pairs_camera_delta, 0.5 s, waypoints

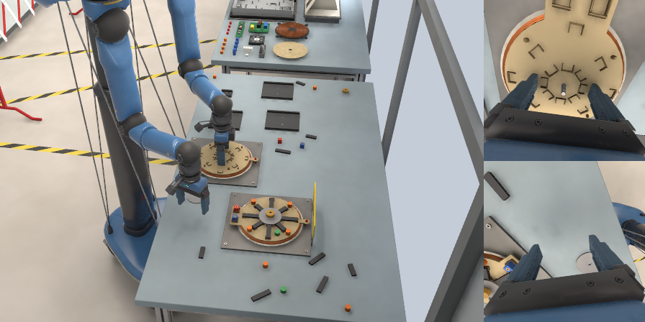R -162 146 1745, 0 76 65, -87 -31 37, 84. L -71 -26 1994, 1 76 64, 11 -64 76, 91. Base. Camera 2174, 0 -76 -65

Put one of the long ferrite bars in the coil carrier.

R: position x=+0 y=+0 z=+0 | L: position x=+44 y=-24 z=-7 rotation rx=-0.1 ry=+1.0 rz=+0.8 grip=-40 | base forward=+0 left=+0 turn_left=+0.0
